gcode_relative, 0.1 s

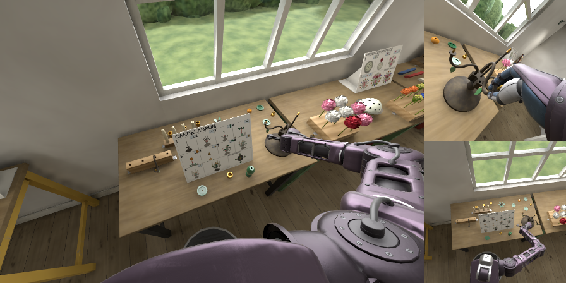R 484 -465 224, 17 -22 -96, 63 -72 28, 2, tips 13 33 104, 20 48 105, 6 47 105, -9 36 47, -19 36 43. Base. Camera 121 -18 840, 56 -11 -82, -19 -98 0

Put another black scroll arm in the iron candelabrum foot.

G91 G1 X-2.2 Y-3.1 Z-4.8 A0.1 B0.1 C-0.1 S0.0
